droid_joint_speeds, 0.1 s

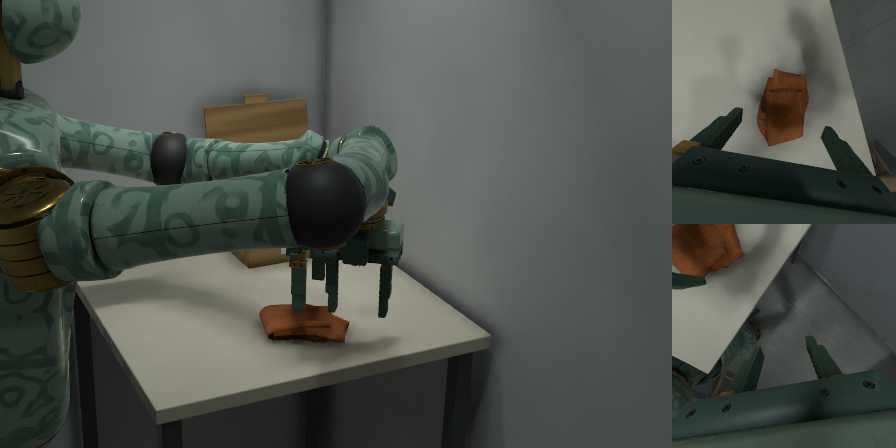R joints 120 41 -107 102 -109 97 -23, 522 -197 142, 1 0 -100, 79 -62 0, 59. L joints 85 6 -69 78 115 -130 72, 544 4 80, 0 1 -100, -64 -76 0, 110. Torso joints 227. Base. Camera -72 -1270 723, 43 83 -35, 89 -45 3

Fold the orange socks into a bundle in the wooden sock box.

[0.00, 0.00, 0.00, 0.00, 0.00, 0.00, 0.00, 0.46, 0.01, 0.00, 0.01, -0.02, 0.03, 0.00, 0.00, 0.00, 0.000, 0.000, 0.000, 0.00]
